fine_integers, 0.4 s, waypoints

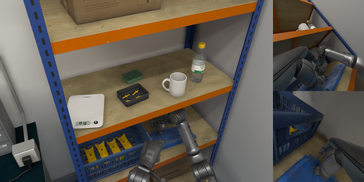R 851 -293 568, 4 13 -99, 98 18 6, 22, tips 18 28 148, 18 83 149, 8 52 88, -12 48 79, -25 46 71. L 624 -178 713, 46 -54 -70, -45 54 -71, 25, tips 18 -26 148, 18 -86 149, 7 -52 89, -12 -48 79, -25 -46 71. Camera -6 252 1682, 71 -34 -62, -45 -89 -2
85138,-29296,56823,-19734,-23680,-1846,2152,1774,2803,14840,1789,8280,14898,773,5190,8824,-1163,4783,7872,-2495,4647,7089,62436,-17834,71276,-9199,25112,-10517,2505,1791,-2604,14777,1806,-8578,14922,743,-5199,8863,-1163,-4791,7867,-2513,-4629,7050

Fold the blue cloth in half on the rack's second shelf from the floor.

85262,-29355,54821,-20065,-23256,-1729,2111,1720,2844,14769,1764,8282,14897,685,5203,8768,-1249,4786,7835,-2519,4648,7057,62432,-17841,71272,-9199,25115,-10519,2485,1780,-2615,14776,1754,-8594,14966,738,-5224,8880,-1166,-4791,7862,-2475,-4633,7067
